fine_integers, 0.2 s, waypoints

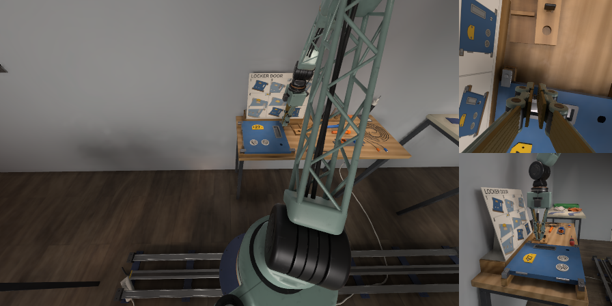R 601 -553 98, 0 0 -100, -90 43 0, 7. Base. Camera 47 174 774, 56 -30 -77, -47 -88 0
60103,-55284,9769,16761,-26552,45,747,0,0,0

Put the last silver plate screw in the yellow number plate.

62564,-51064,10154,17838,-25891,-162,0,-14,-18,-1
